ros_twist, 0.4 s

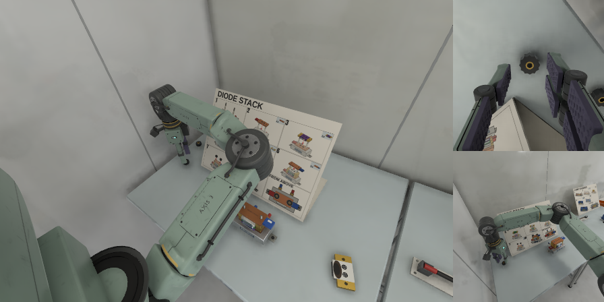R 571 380 52, 0 -1 -100, 60 80 0, 39. Base. Camera 322 -221 612, 45 59 -67, 72 -68 -11

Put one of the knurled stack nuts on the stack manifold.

twist: {linear: {x: 0.004, y: 0.003, z: -0.033}, angular: {x: 0.00, y: 0.00, z: 0.00}}
gripper: {position: 0.039}
cmd_vel: {linear: {x: 0.000, y: 0.000}, angular: {z: 0.000}}
